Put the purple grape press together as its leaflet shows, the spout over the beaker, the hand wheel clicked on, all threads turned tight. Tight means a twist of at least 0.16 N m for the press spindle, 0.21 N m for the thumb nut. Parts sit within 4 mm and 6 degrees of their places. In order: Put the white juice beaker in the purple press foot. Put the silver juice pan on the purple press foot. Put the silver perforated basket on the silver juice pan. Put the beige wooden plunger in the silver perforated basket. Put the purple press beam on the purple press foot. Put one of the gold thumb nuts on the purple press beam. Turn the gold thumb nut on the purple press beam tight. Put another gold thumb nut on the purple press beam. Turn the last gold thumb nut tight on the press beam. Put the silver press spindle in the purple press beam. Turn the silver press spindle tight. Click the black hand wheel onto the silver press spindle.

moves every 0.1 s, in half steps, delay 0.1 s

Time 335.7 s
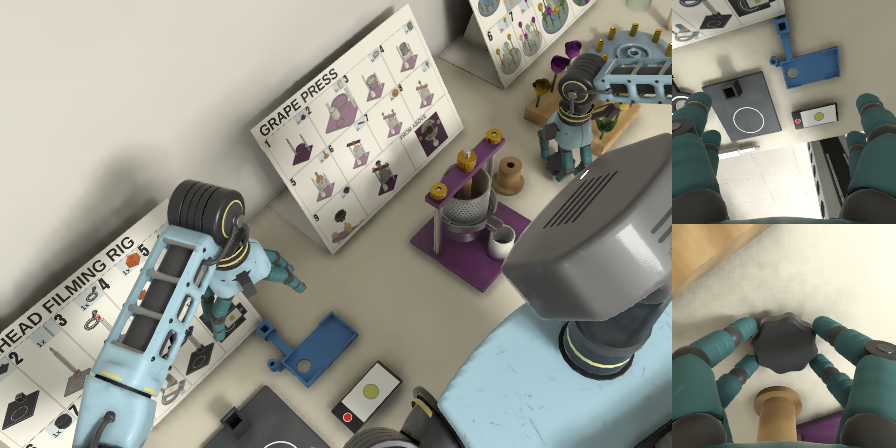C555 R582748450500600500528500404042t518472631i519530631m481530631r481470631e634663402 L446692354500600500586500552112t519566631i519434631m481434631r481566631e425650281

Rt500512497i500482495m500482495r500517496
Rt500523491i500465486m500464486r500534487
Rt500532485i500455475m500454475r500546476
R500486497r500544476
R500462497t500529487
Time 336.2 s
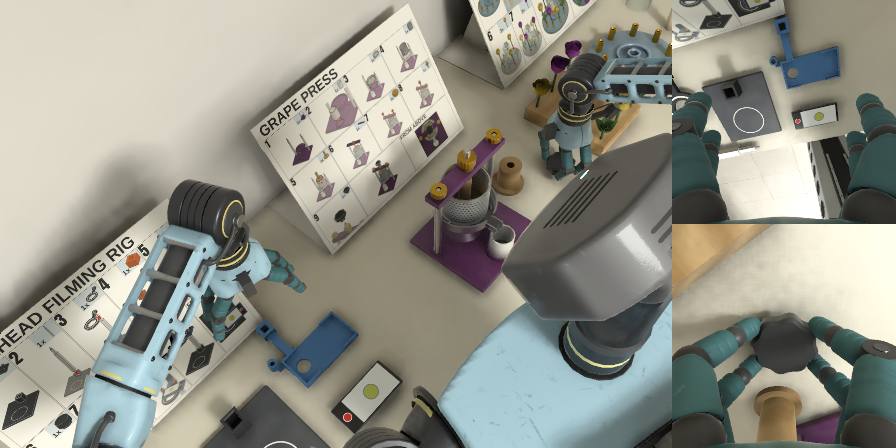C555 R582748450500600500528500404036t519475630i519527631m481528631r481474631e634663402 L446692354500600500586500552112t519566631i519434631m481434631r481566631e425650281

R496430496m500455475
R493398493
R484378488
R475370482
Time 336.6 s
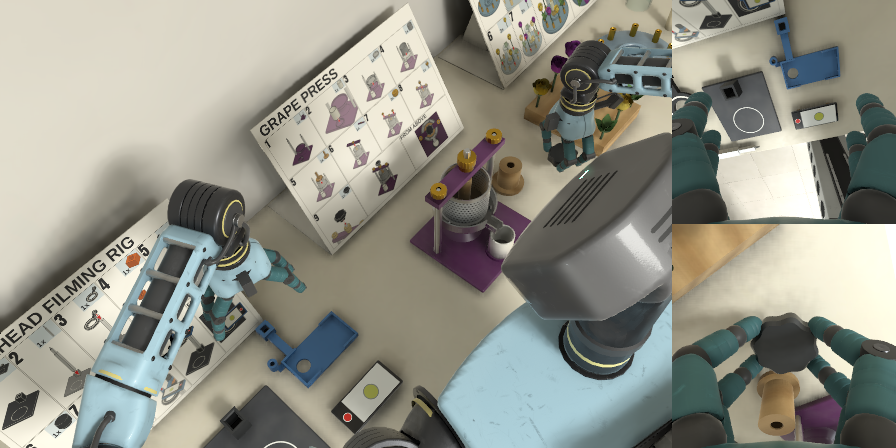C555 R581739450500600501528501404035t520476630i519527631m481528631r481474631e636662400 L446692354500600500586500552112t519566631i519434631m481434631r481566631e425650281

R462372476
R451376470
R439384462497500500500
R429392456
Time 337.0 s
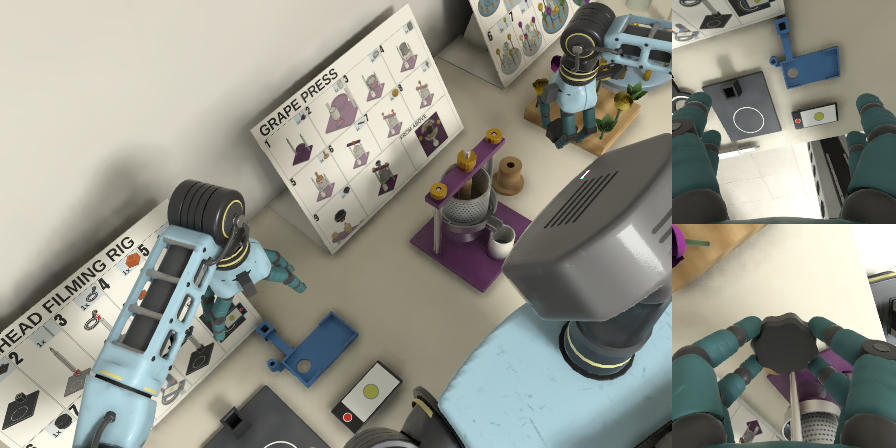C555 R576718447500600501528501404035t520476630i519527631m481528631r481474631e637658399 L446692354500600500586500552112t519566631i519434631m481434631r481566631e425650281

R419402449
R409410445e446452526
R403420442e437448526
R399428438e430446525
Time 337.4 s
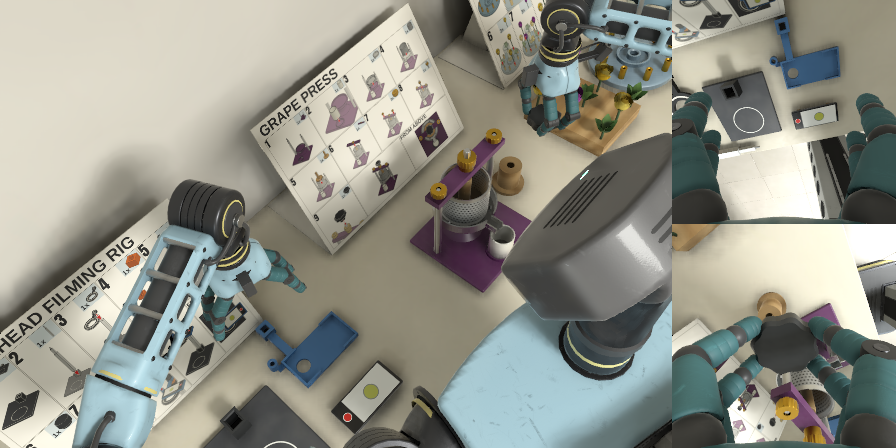C555 R563701439500600501528500404035t520476630i519527631m481528631r481474631e631652403 L446692354500600500586500552112t519566631i519434631m481434631r481566631e425650281

R396434435
R393440435
R393448435
R395458437
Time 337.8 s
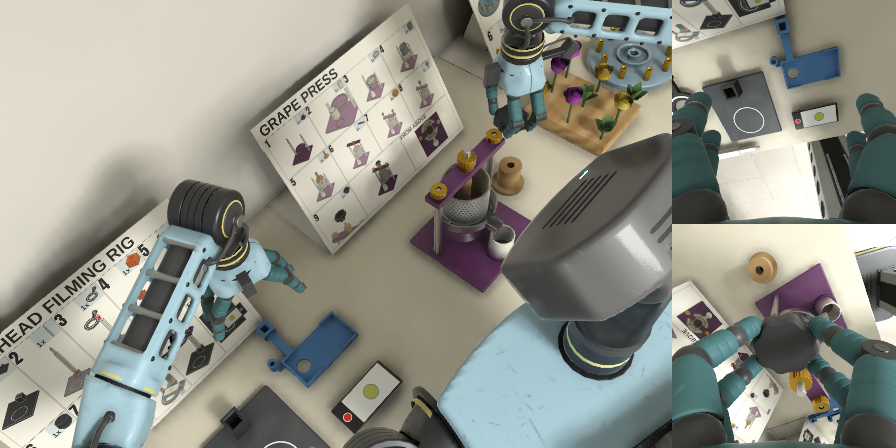C555 R546689429501600500528500404035t520476630i519527631m481528631r481474631e619643407 L446692354500600500586500552112t519566631i519434631m481434631r481566631e425650281

R412478445
R441506461
R470518477t498528488i501455475m501455475r501542476
R490516490
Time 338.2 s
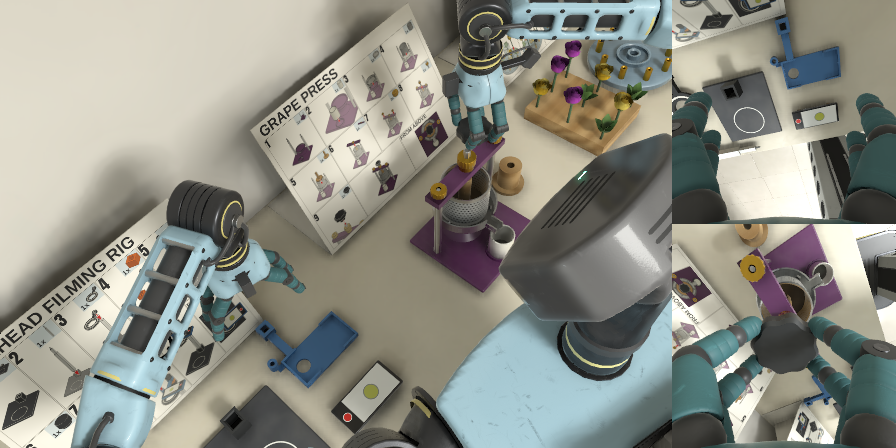C555 R531685421501600500528500404035t520476630i519527631m481528631r481474631e606638409 L445693354500600500586500552112t519566631i519434631m481434631r481566631e425650281

R498508496
hold
hold
hold
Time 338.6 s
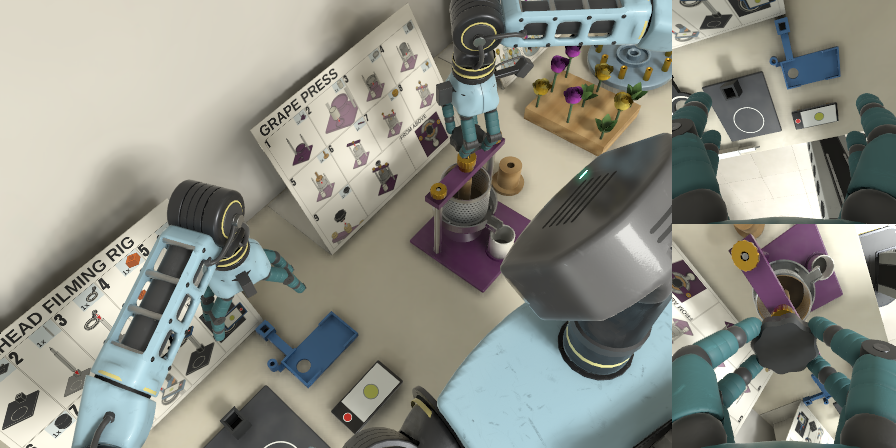C555 R529687419500600500528500404035t519475630i519527631m481528631r481474630e605639409 L445692354500600500586500552112t519566631i519434631m481434631r481566631e425650281

R503500500
R503504503499500501500i501456475m501455475r501542476
R503506503i501456475m501455475r501542476
R501510501499500501500i501456475m501455475r501542476
R500512500i501456475m501455475r501542476
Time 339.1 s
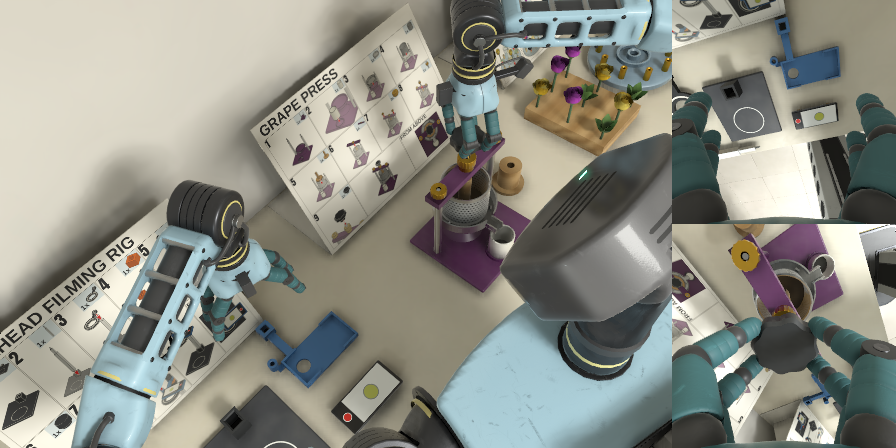C555 R529688420500600499528499404035t519475630i519527631m481528631r481474630e605639409 L445692354500600500586500552112t519566631i519434631m481434631r481566631e425650281

R501514499i501456475m501455475r501542476
R501514499i501456475m501455475r501542476
R503514497i501456475m501455475r501542476
R503514497i501456475m501455475r501542476
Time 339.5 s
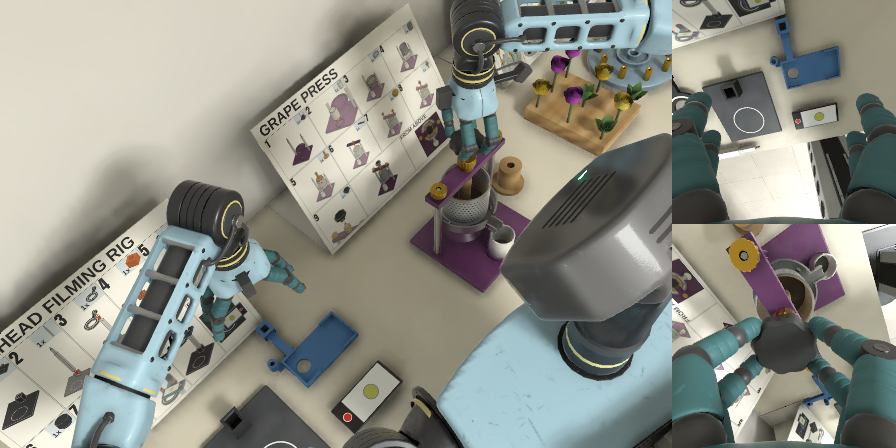C555 R529690420499600499528499404035t519475630i519527631m481528631r481474630e605640410 L445692354500600500586500552112t519566631i519434631m481434631r481566631e425650281

R501516499i501456475m501455475r501542476
R501510499i501456475m501455475r501542476
R501508499i501456475m501455475r501542476
Ri501456475m501455475r501542476e499496499
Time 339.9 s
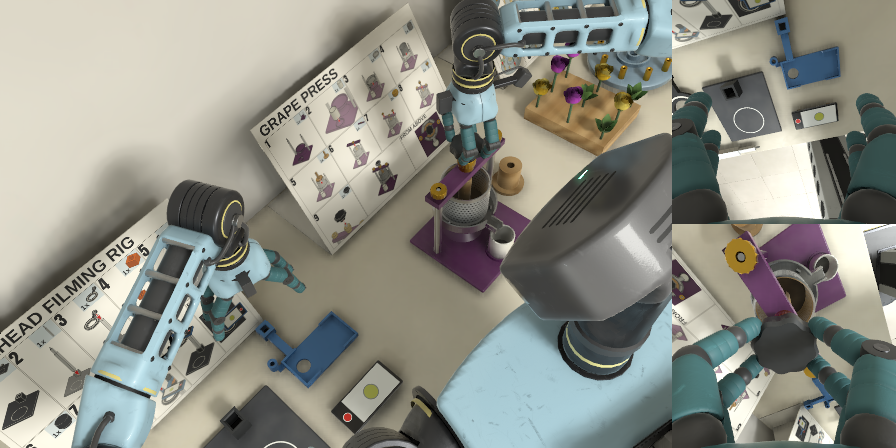C555 R529693420499600499528499404035t519475630i519527631m481528631r481474630e606641410 L445692354500600500586500552112t519566631i519434631m481434631r481566631e425650281

R501504499i501456475m501455475r501542476
R501506499i501456475m501455475r501542476
R501508499i501456475m501455475r501542476
Rt499528489i501456475m501455475r501542476
Ri501456475m501455475r501542476
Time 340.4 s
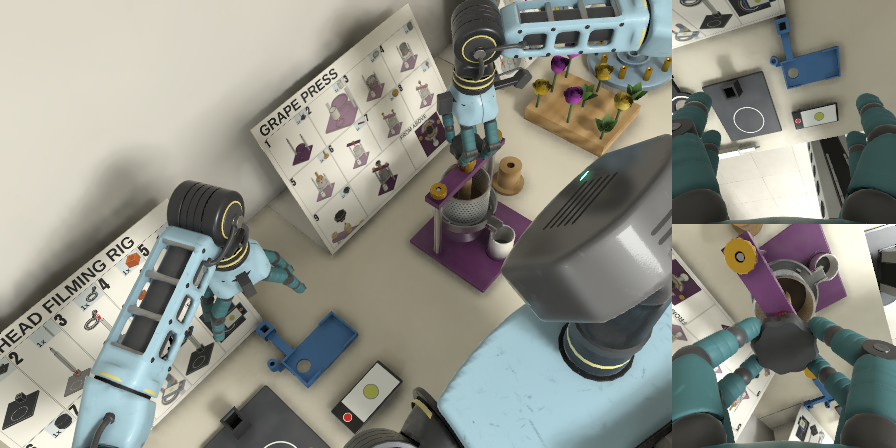C555 R529693420499600499528499404035t519475630i519527631m481528631r481474630e606641410 L446692354500600500586500552112t519566631i519434631m481434631r481566631e425650281

R501500499i501456475m501455475r502542476
Ri502456475m502455475r502542476
Ri502456475m502455475r502542476
R501500499i502456475m502455475r502542476
Ri502456475m502455475r502542476
Ri502456475m502455475r502542476
Ri502456475m502455475r502542476
R501506499i502456475m502455475r502542476
R501512499i502456475m502455475r502542476
R501516499i502456475m502455475r502542476
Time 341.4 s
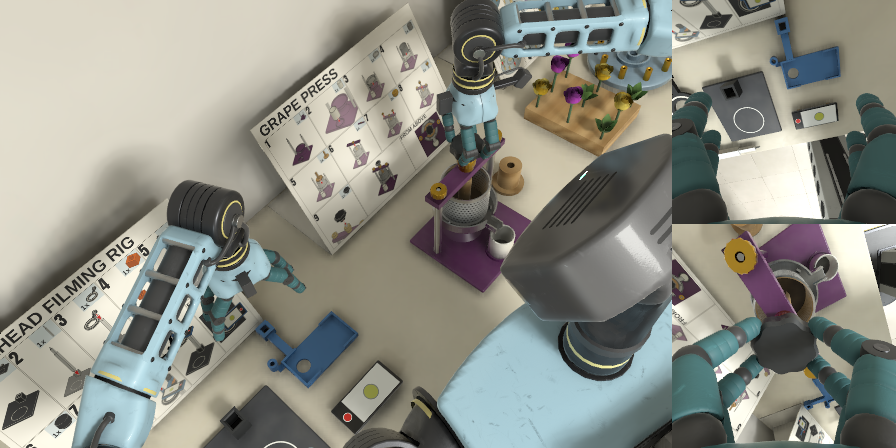C555 R529693420499600499528499404035t519475630i519527631m481528631r481474630e606641410 L445692354500600500586500552112t519566631i519434631m481434631r481566631e425650281

Ri502456475m502455475r502542476
R500518500i502456475m502455475r502543476
Rt500529487i500456476
R500520500
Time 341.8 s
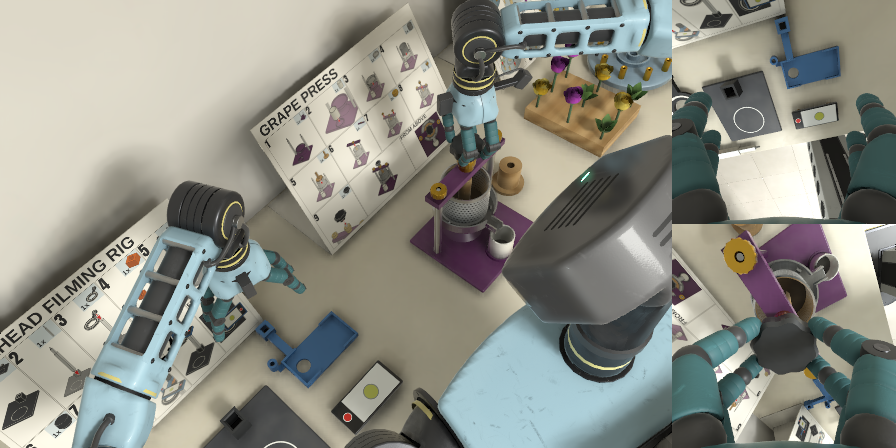C555 R529693420499600499528500404035t519475630i519527631m481527631r481474630e606641410 L446692354500600500586500552112t519566631i519434631m481434631r481566631e425650281

hold
hold
R500504500
R500508500
R500506500
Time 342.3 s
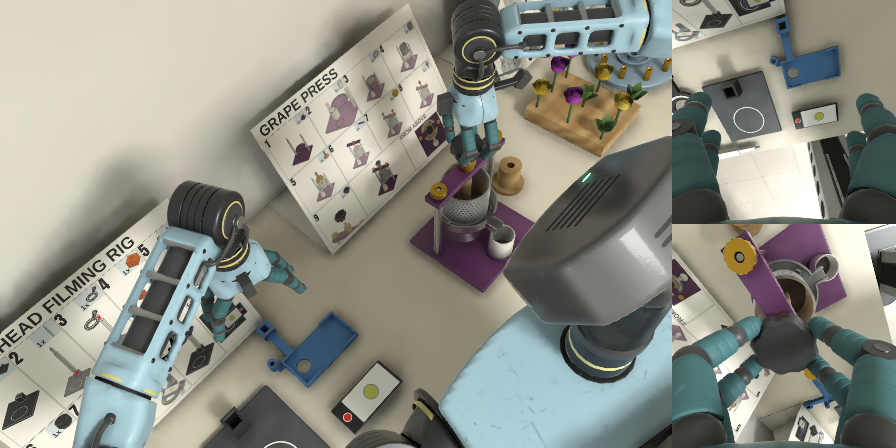C555 R530693420499600499528499404035t520476630i519527631m481527631r481474630e605641410 L446692354500600500586500552112t519566631i519434631m481434631r481566631e425650282

R500502500
R499498499
R499496499
R499494499
hold
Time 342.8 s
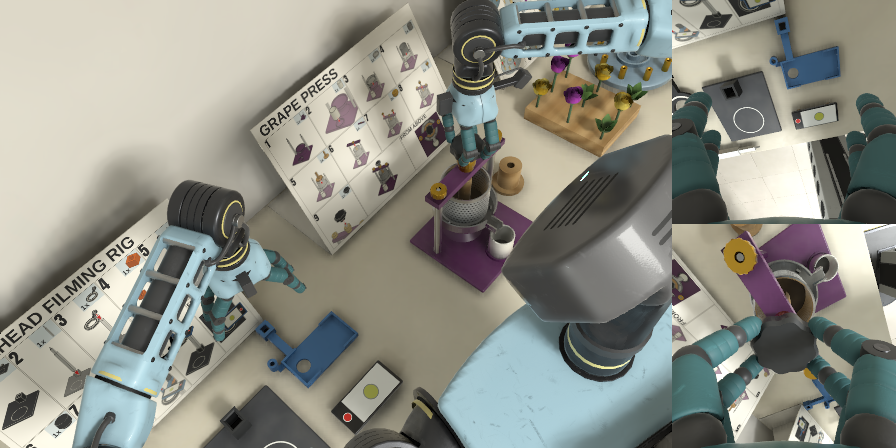C555 R530693420499600499528499404035t520476630i519527631m481527631r481474630e605641410 L446692354500600500586500552112t519566631i519434631m481434631r481566631e425650281

hold
R500498497
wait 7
Rt499527488i500458477m500457477r500541478
R501496499500500500500t499514496i500477493m500477493r500522493
Rt500499500i500501500m500501500r500499500
R500496500t500498500i500502500m500502500r500498500
Rt500496500i500504500m500504500r500496500
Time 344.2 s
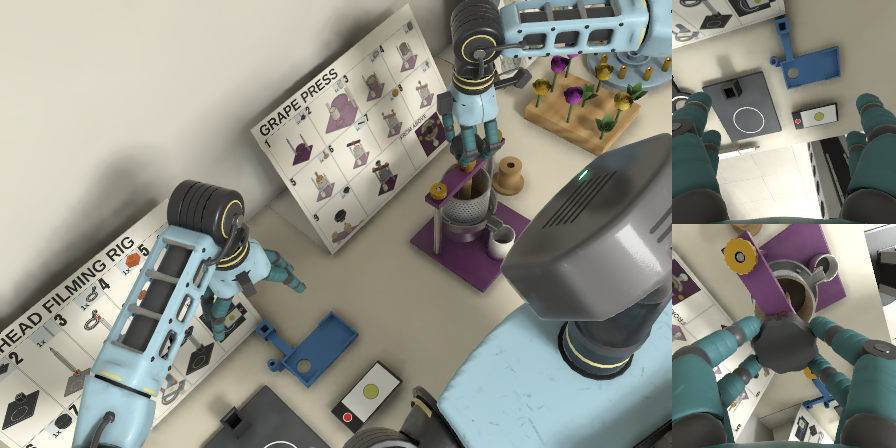C555 R530693420499600499528499404039t520474630i519529631m481529631r481472631e606641410 L445692354500600500586500552112t519566631i519434631m481434631r481566631e425650281

Rt500493500i500506500m500506500r500493500
R500494497t499492501i500506500m500506500r500493500
R501476499t499495501m500503500r500495500
R506456500i500501500r500498500
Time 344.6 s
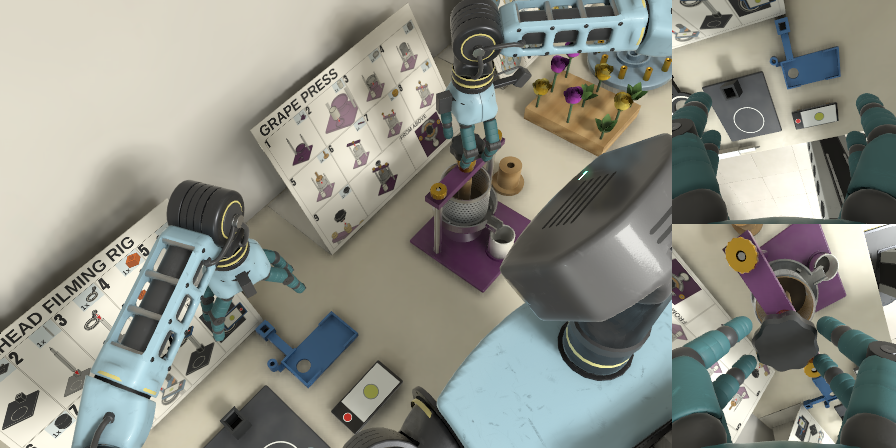C555 R529693420499600499528499404053t519466631i519535631m481535631r481466631e606641410 L445692354500600500586500552112t519566631i519434631m481434631r481566631e425650281

R529438508
R557432518
R584442530501498499500
R604460538
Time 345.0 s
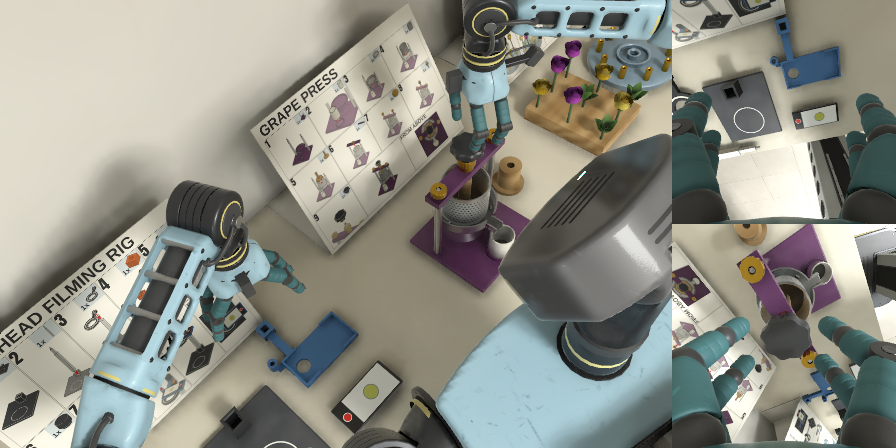C555 R534683422499600499528499404054t519465631i519535631m481535631r481465631e608639408 L445693354500600500586500552112t519566631i519434631m481434631r481566631e425650281

R610476540501500499500
R604484538
R584488530
R563492521
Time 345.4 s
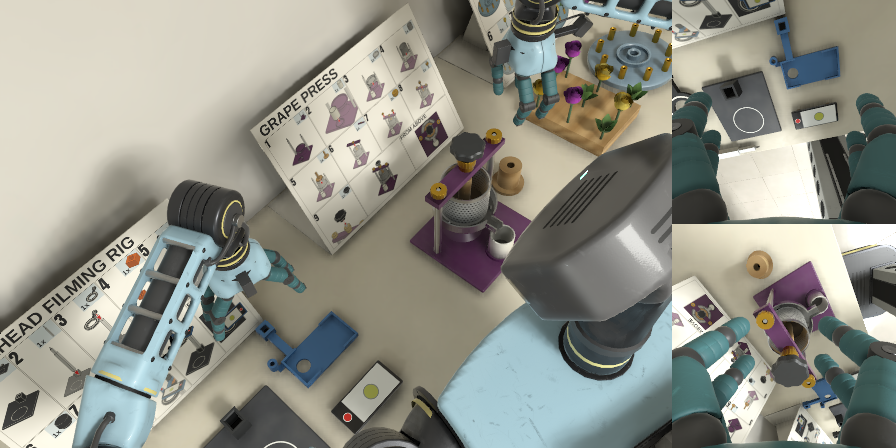C555 R552678429499600500528500404054t519465631i519535631m481535631r481465631e621642405 L446692354500600500586500552112t519566631i519434631m481434631r481566631e425650281

R537494510
hold
R507498501501500499500
hold
